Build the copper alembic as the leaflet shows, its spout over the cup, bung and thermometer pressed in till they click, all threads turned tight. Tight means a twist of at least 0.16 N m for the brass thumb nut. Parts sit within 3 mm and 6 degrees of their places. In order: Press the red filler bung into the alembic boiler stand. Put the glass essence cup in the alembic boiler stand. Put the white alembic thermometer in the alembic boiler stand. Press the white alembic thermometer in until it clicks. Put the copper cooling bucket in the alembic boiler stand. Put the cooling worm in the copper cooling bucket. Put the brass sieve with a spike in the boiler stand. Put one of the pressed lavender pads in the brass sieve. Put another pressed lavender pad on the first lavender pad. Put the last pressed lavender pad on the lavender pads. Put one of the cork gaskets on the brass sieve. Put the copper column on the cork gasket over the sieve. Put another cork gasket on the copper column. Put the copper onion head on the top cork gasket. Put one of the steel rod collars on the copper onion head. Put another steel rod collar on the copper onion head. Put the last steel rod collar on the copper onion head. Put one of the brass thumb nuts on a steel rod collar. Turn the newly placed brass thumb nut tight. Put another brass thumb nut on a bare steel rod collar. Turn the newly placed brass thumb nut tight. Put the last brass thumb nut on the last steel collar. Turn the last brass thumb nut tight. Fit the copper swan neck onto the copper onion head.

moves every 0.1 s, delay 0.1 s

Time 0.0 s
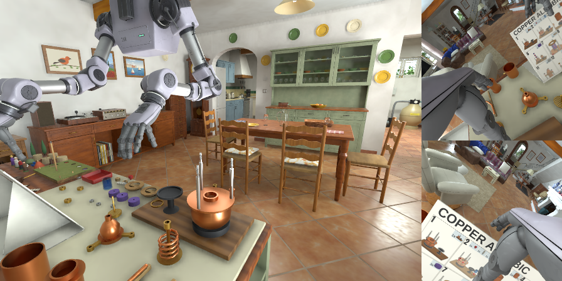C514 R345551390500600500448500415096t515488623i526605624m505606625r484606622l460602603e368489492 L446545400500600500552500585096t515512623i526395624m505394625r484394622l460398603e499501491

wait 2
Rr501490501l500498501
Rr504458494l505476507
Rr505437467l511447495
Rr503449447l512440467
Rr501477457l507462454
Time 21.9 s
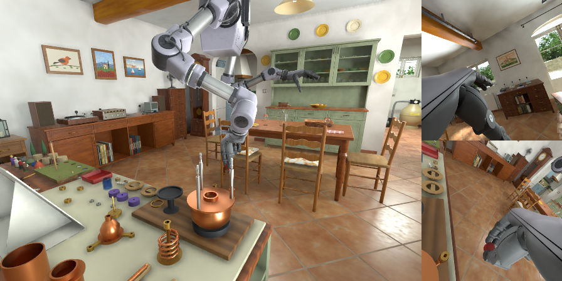C514 R515571434500600500477500597014t514530624i521558626m505560626r488543556l472540551e465473430 L645497565556571457424565508096t515512623i526395624m505394625r484394622l460398603e525505602

hold
hold
R501500490500497500500t503517495i499487495
R502501478500494501500
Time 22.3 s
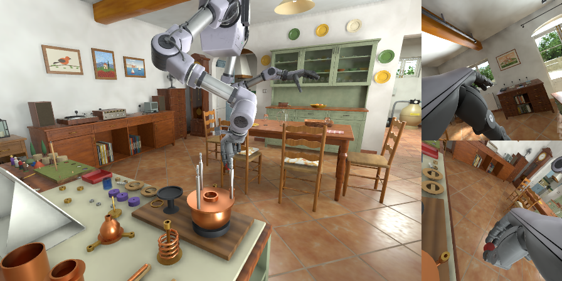C514 R515571433500600500475500597014t514530624i521558626m505560626r488543556l472540551e465473430 L645497565556571457424565508096t515512623i526395624m505394625r484394622l460398603e525505602

R503501467500490502500
R504501462500487503500
R504505460499486503500
R504511464499487502500
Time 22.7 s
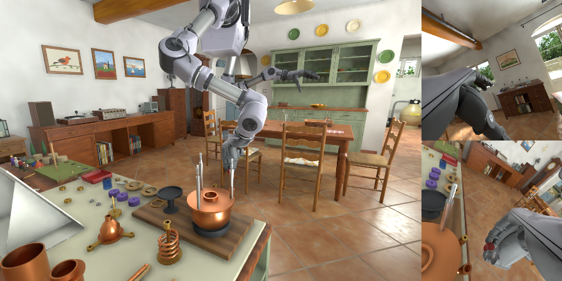C514 R517572418497600500459499591014t514530624i521558626m505560625r488543556l472540551e474478428 L645497565556571457424565508096t515512623i526395624m505394625r484394622l460398603e525505602

R502516480499492502500
R501518493
R500512500
hold
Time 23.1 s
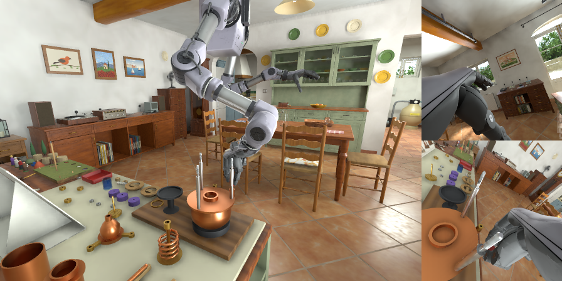C514 R517578413495600499453498588014t514530624i521558626m505560625r488543555l472540551e481486432 L645497565556571457424565508096t515512623i526395624m505394625r484394622l460398603e525505602

hold
R500500501500500500500
hold
R500500500
R500501500
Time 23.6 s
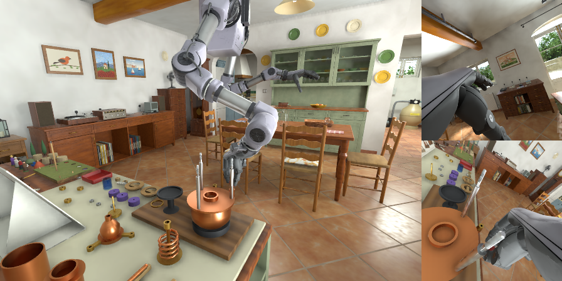C514 R517578413495600499453499588014t514530624i521558626m505560625r488543555l472540551e481486432 L645497565556571457424565508096t515512623i526395624m505394625r484394622l460398603e525505602

R499503502
R499504502
R499505501
R500505500
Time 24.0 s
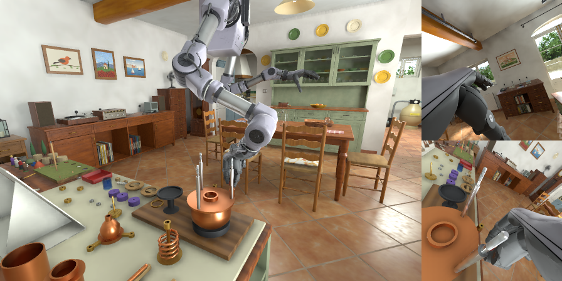C514 R517579413495600499453499588014t514530624i521558626m505560625r488543555l472540551e481486433 L645497565556571457424565508096t515512623i526395624m505394625r484394622l460398603e525505602

R500504500
R500503500
R500502500
R500502500
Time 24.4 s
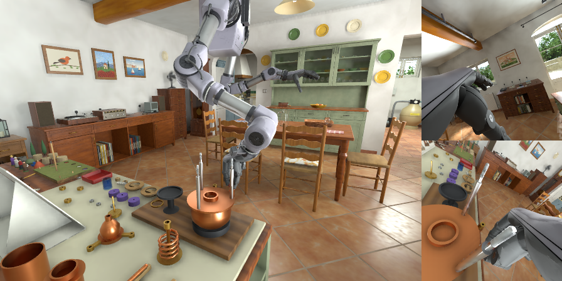C514 R517581413495600499453499588013t514530624i521558625m505560625r488543555l472540551e482488434 L645497565556571457424565508096t515512623i526395624m505394625r484394622l460398603e525505602

hold
hold
hold
R500502501t505528490i499482492m500488495r500500501
R500503501t507542479i498475487m500481490l500500501
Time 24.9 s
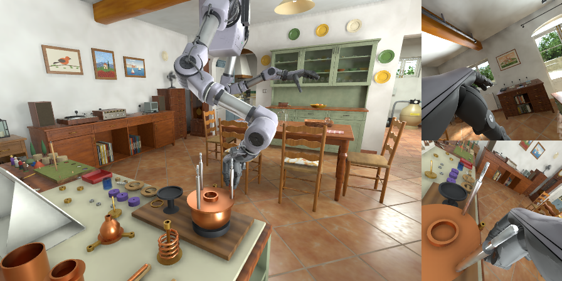C514 R517581413495600499453499588013t515530624i521557625m505559625r488543556l472540551e483488434 L645497565556571457424565508096t515512623i526395624m505394625r484394622l460398603e525505602

R500505502t507544476i498473486m500480489
R500506502501500500500t507545476i498473486m500479489l500501500
R499507503l500500499
R499508504r500500499
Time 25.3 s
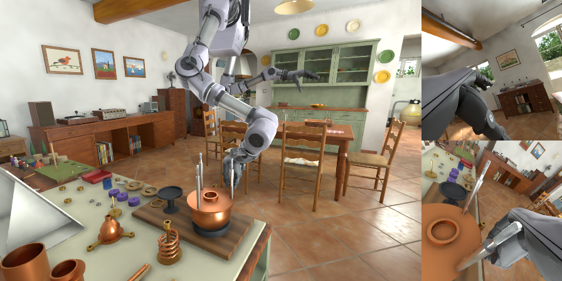C514 R517582413495600499453498588011t515531624i521557625m505559625r488543556l472541551e483489435 L645497565556571457424565508096t515512623i526395624m505394625r484394622l460398603e525505602

R499509505t507545475
R499511505
R499512506t507546474i498476488m500478487
R499511506
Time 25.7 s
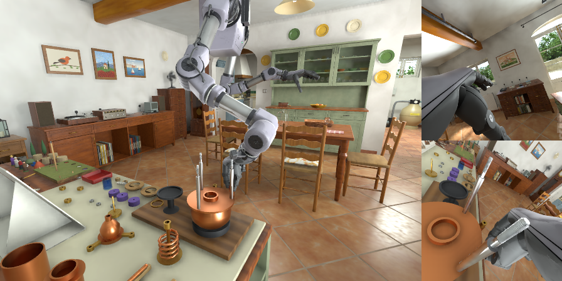C514 R516584413495600499453498588011t515531624i521556625m505558625r488543555l472540551e484490436 L645498564556571457424565508096t515512623i526395624m505394625r484394622l460398603e525505602

R499511507
R499511507501501500500
R499506505
R500500502
